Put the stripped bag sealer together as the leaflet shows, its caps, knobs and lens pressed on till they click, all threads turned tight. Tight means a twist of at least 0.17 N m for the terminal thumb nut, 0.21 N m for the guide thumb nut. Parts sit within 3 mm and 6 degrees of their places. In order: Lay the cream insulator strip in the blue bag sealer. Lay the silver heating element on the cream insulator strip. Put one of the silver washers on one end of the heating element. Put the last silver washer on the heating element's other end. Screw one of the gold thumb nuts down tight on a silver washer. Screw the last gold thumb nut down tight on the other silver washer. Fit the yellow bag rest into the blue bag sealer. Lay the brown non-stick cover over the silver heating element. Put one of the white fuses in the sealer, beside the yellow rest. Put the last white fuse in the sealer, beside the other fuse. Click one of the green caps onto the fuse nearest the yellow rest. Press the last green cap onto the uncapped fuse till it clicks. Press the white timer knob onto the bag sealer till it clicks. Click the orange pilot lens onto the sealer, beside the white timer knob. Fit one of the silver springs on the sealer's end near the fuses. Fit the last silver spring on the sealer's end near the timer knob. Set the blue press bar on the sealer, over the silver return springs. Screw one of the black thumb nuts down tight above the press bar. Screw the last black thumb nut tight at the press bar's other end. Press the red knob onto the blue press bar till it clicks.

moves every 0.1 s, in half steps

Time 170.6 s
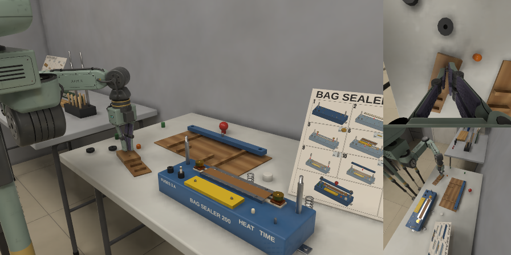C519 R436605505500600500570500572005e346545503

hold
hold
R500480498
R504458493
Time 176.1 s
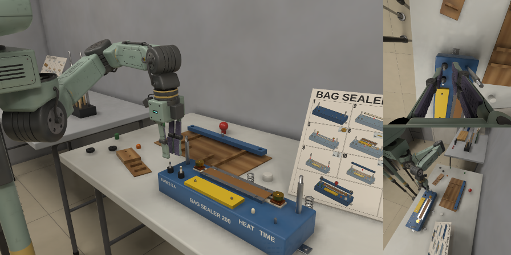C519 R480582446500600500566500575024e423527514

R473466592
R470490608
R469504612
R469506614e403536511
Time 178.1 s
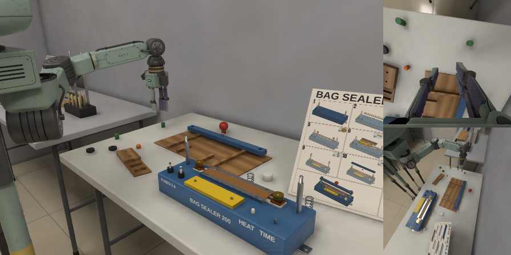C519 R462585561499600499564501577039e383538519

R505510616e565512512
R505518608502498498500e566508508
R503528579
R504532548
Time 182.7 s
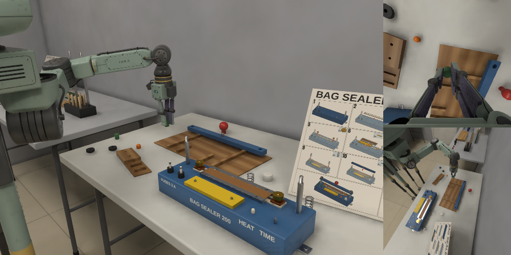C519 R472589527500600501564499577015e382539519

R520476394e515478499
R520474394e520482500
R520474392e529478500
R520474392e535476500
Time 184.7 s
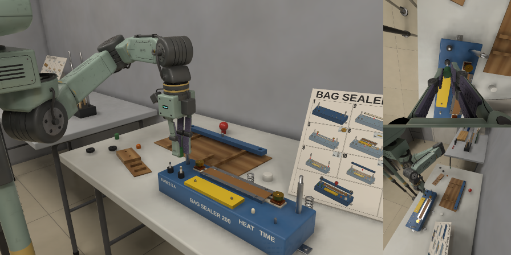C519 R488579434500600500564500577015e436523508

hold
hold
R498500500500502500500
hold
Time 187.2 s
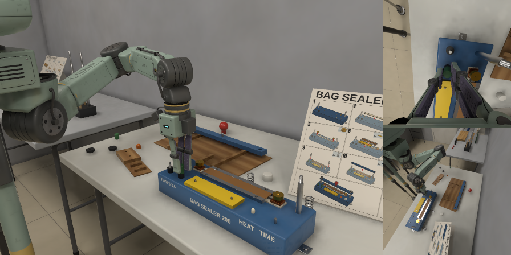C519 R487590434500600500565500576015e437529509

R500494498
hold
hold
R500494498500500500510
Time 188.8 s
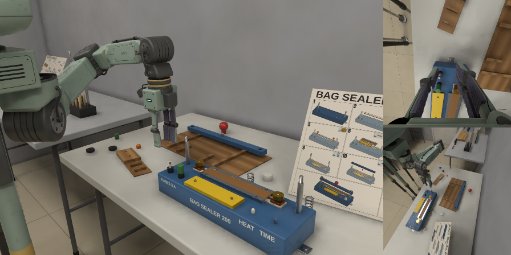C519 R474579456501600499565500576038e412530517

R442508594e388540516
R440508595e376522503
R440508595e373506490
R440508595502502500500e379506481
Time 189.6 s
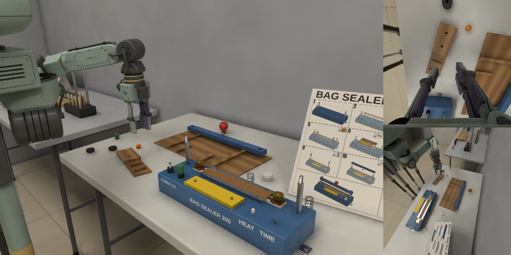C519 R450582495501600499565500576038e365537513

R442508594e427490459
R445506592e439510468
R442508594e451520473
R442508596502502502500e454500469
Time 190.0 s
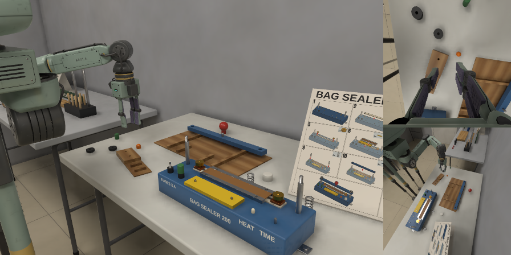C519 R440583512501600499565500576038e351538506

R442506594e462484469
R442506594e469490475
R444508594e477508485
R444508594e484512490
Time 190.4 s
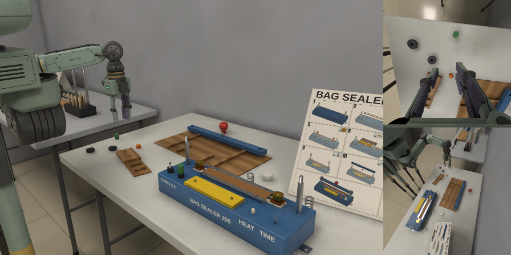C519 R428585531500600499566501575038e344537501

R445512592e491516496
R448518587e492520498
R461528563e496522501
R480532536e498518502
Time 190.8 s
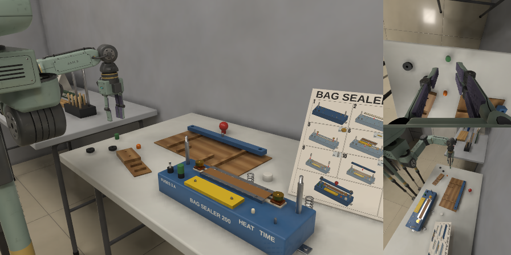C519 R417589549500600499566501575038e343541500

R493522515502502500500e496512499
Re500500500
R502502500
hold
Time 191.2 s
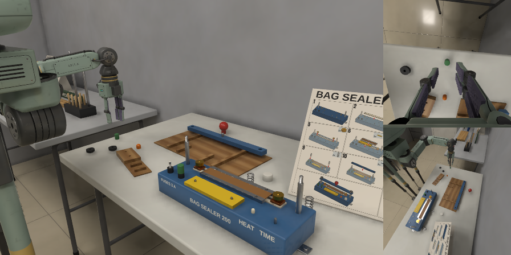C519 R417591550500600500567500574038e343542500

hold
hold
hold
R500520500
R498544500
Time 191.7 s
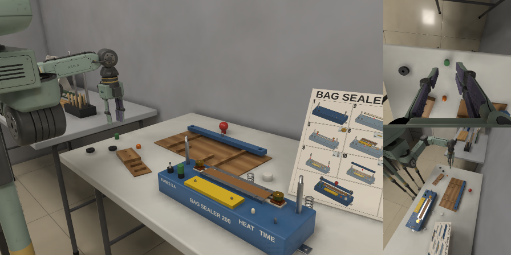C519 R417594550500600500567500574038e342543500

R498566500
R498574500e494534499
R500562502
R498542500
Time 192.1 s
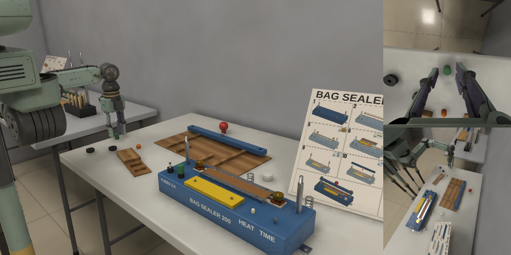C519 R417607550500600500567500574038e342550500

R500520500
hold
hold
R500500500500500500469
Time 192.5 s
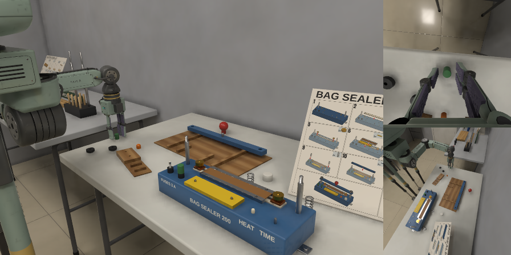C519 R417609550500600500567500574038e341551500

hold
hold
hold
hold
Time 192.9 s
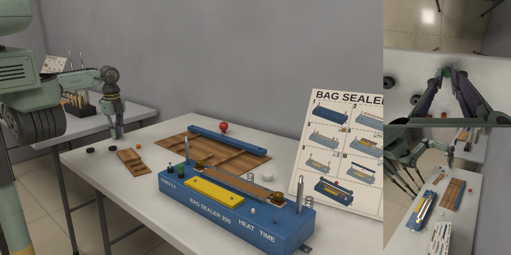C519 R417609550500600500567500574016e341551500

hold
hold
hold
hold
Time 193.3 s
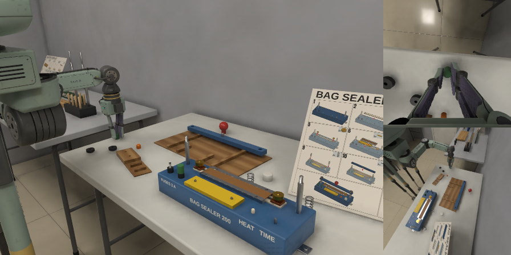C519 R417609550500600500567500574015e341551500

hold
R503482495
R510464484
R526456457e498476498
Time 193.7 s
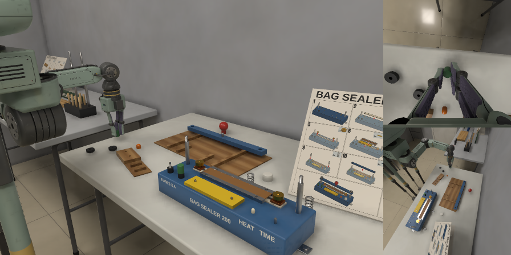C519 R418604548500600500567500574015e341550500

R540458431e504474501
R552464413e505478503
R555470408e514480509
R555476408e518480512
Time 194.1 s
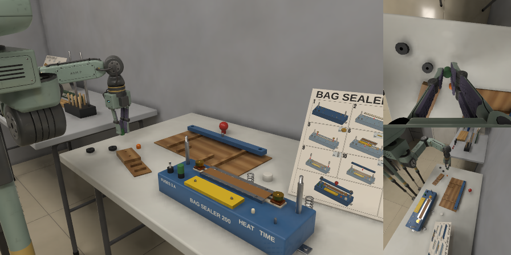C519 R428597530499600501567500574015e343545501

R555476408e521478515
R555476408e527478518
R558476404e538478525
R558476406e545478528
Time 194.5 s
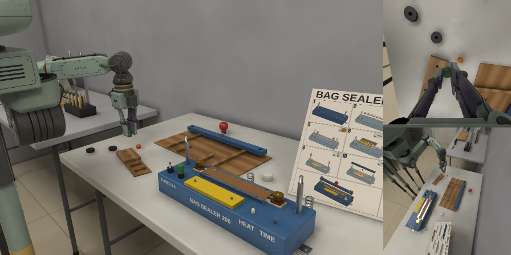C519 R440592511499600501567500574015e349540505

R558476406e553468528
R555476408e557466527
R555476408e566466527
R557476408e574462527
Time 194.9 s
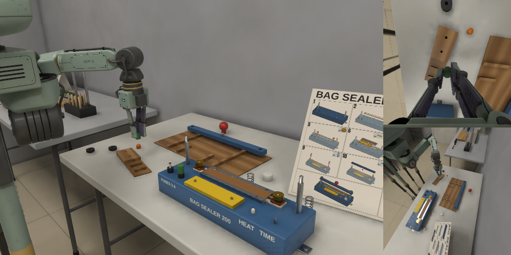C519 R451587492499600501567500574015e361533510

R557476408e583460525
R557476408e587460521
R556476406e595458515
R556476406e605478517
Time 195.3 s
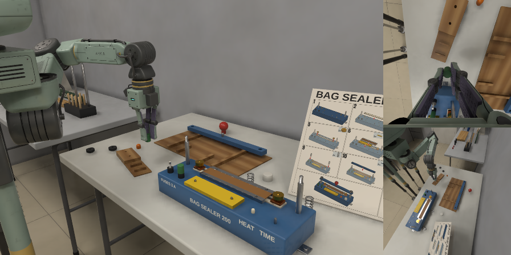C519 R462582472499600501567500574015e380524514

R555476408e615492515
R557476408e619490508
R557476408e625496501
R555482408e623494490
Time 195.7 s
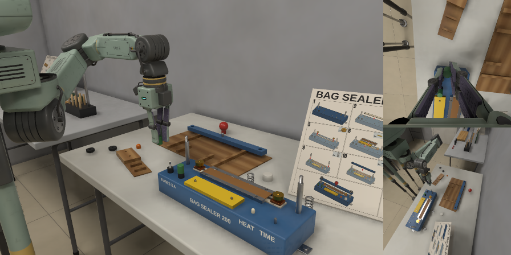C519 R473577453499600500567500574015e405521515

R552490415e618504485
R536506438e588520493
R522520464e556528498
R509518486
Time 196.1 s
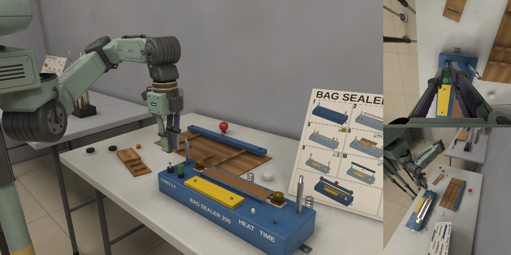C519 R480579442499600500567500574015e424524513

hold
hold
hold
hold
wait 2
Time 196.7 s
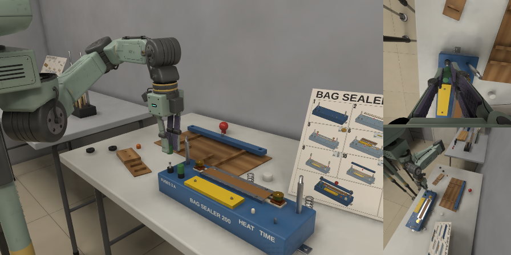C519 R480579442500600500567500574015e425525513

R498516500
R498530500
R498534502
R498526502
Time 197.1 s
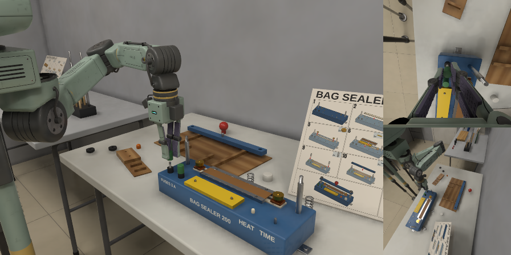C519 R480584442499600500567500574015e425527514

R498524500
R500524500
R500526500
R500524500
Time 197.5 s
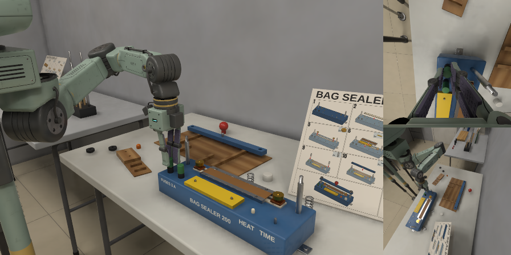C519 R480590442500600500567500574015e426529514

R500520500e500502502
R500518500
R500518500
hold
hold
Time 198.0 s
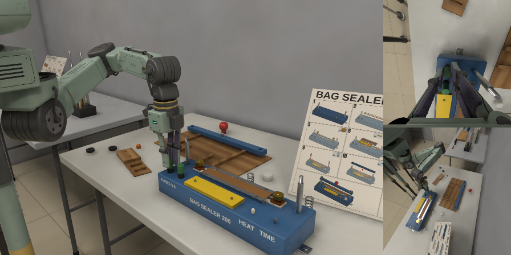C519 R480590442500600500567500575015e426529514

R500512498
R500506498
R500500498
R500496500
R500494500
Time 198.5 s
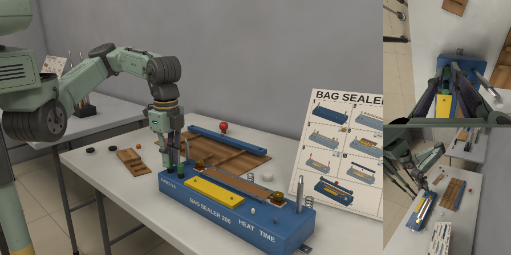C519 R480590442499600500567500574015e426529514

hold
R500494498500500498500
hold
R500494498500500498510
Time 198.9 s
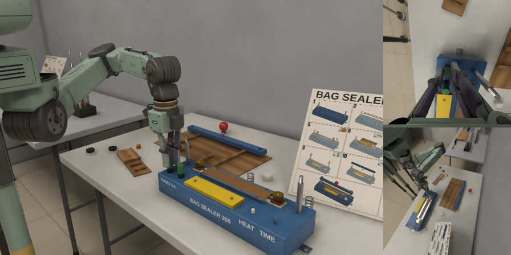C519 R480590442500600500567500574015e425529514

R500494498500500500509
hold
hold
R500498502
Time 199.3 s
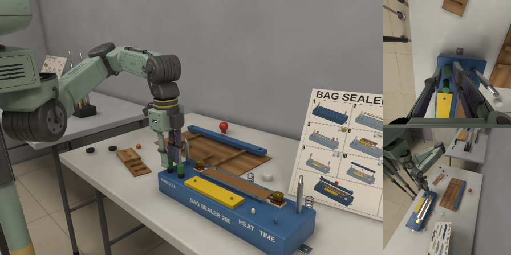C519 R480589442500600500567500574024e426529514

R500484500
R504464499
R527448490500502500500
R553444481500504500526e545470473
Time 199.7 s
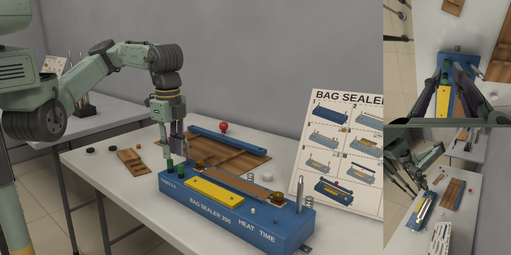C519 R481583441500600500567500574024e427527513

R581466477500508500500e567478466
R597494480500510500500e578496464
R602512494500510500500e572512469
R605516507500510498500e564516471
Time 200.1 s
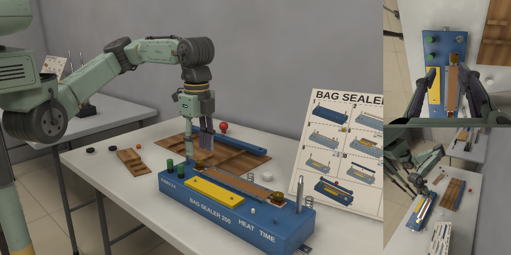C519 R500579438499600500571501570049e441525506

R604518519500512498500e555520475
R603518525500512498500e553524475
R604518529500510498500e549524474
R601516533500510498500e547520472
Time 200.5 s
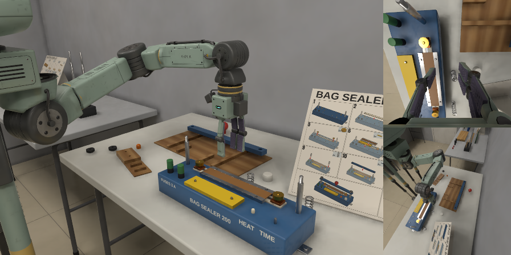C519 R524583443499600500577501564050e453529500

R601516535500510498500e548520468
R599518534500510498500e549520464
R597524534501510496500e549526462
R591528533501510496500e548524459
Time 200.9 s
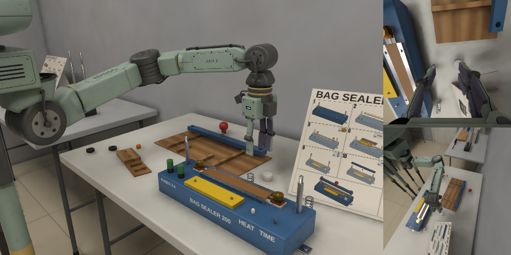C519 R544587449499600499582501558050e463533492

R564534525500508498500
R538534515
R515524507
hold
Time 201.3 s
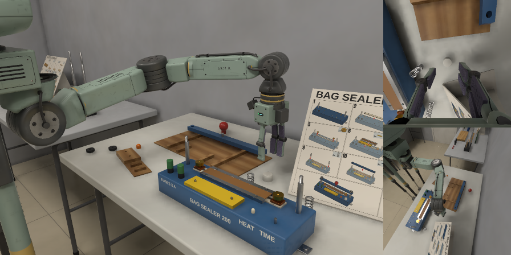C519 R551592452499600499583501555050e469538488

hold
R500502500
hold
hold
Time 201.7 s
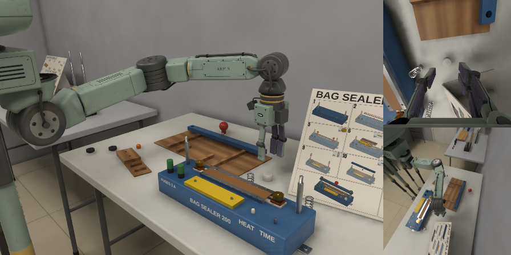C519 R551592452500600499583500556050e468538488

hold
R500520502
R500544502
R500568502
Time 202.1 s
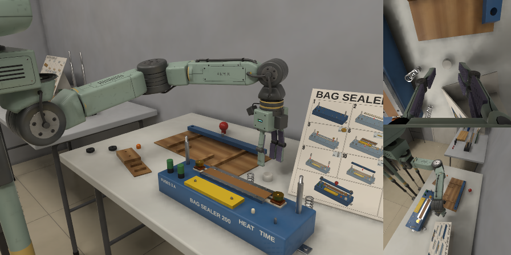C519 R551598452500600499583500556050e468540489

R500574502e501530506
R500564502
R500540500
R498520500
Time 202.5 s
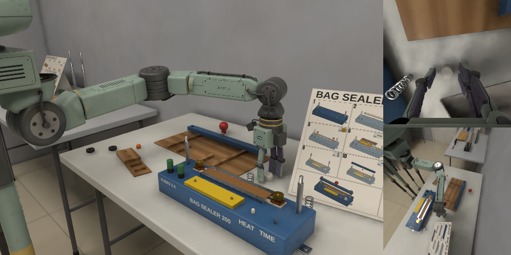C519 R551609452500600499583501556050e469546489

hold
R500500500
R500500500500500500467
hold
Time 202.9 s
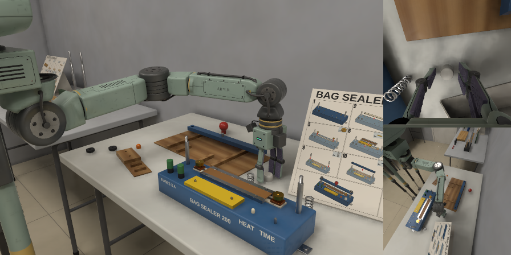C519 R551610452500600500583500556048e468546490

hold
hold
hold
hold
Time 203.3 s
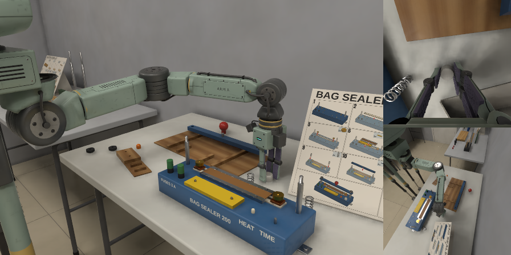C519 R551610452500600499583500556028e468546490

hold
hold
hold
hold
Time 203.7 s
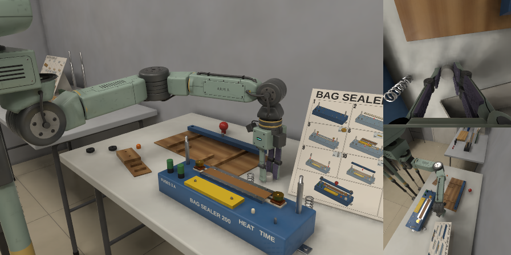C519 R551610452500600499583500556027e468546490

R500478500
R500454498
R498422491e499460494
R491406475e501448488
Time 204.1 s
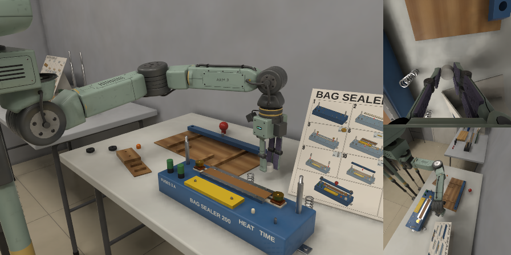C519 R550598451500600499583500556027e468542489

R480416444e501452486
R467446419502500500500e506468483
R461468399e511474478
R460482395500498502500e516482473
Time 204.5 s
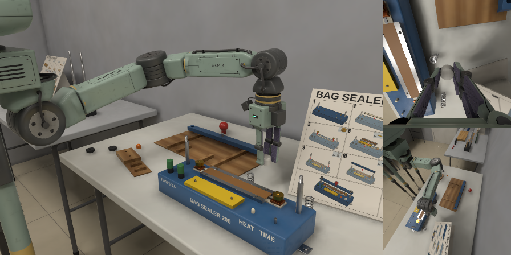C519 R543588434500600501583499556027e469534486

R461488391e519488469
R462490393e522490466
R465490392e526490459
R469490391500498500500e527488451
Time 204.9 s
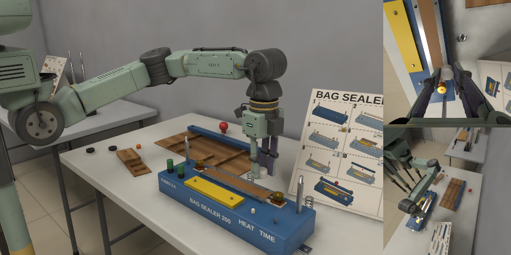C519 R536585412500600500583500556027e473531479

R478490389e532490439
R487490384e534490428
R506494389498498500500
R519500398
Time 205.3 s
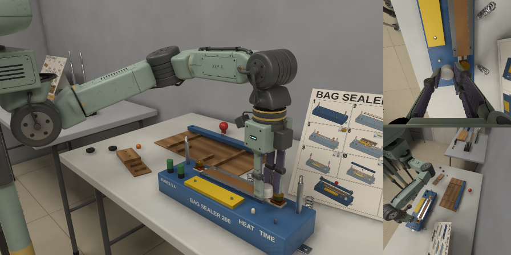C519 R534584389500600500582500558027e480530464

R520514427
R513526460
R507522485
hold
